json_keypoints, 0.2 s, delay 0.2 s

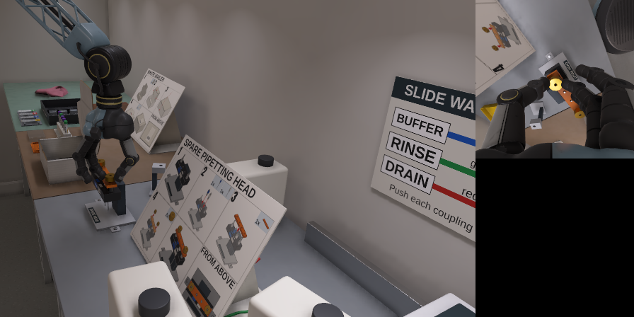R 713 -74 156, -1 1 -100, -88 47 2, 20, tips 0 -21 176, 30 47 178, 0 23 177, -30 47 178. Camera 636 -1048 592, 38 85 -37, 92 -37 8
{"arm": {"points": [714.9, -75.3, 276.4, 731.0, -83.8, 156.0, 695.2, -64.9, 156.7], "thumb": [0.0, -21.2, 175.9], "index": [30.3, 46.8, 178.1], "middle": [0.0, 22.6, 177.0], "ring": [-30.3, 46.7, 178.0]}}

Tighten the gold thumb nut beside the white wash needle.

{"arm": {"points": [715.9, -74.5, 275.4, 744.9, -89.7, 154.9, 683.7, -58.0, 155.9], "thumb": [0.0, -39.2, 173.9], "index": [30.3, 47.0, 178.3], "middle": [0.0, 33.6, 176.5], "ring": [-30.3, 47.4, 178.3]}}
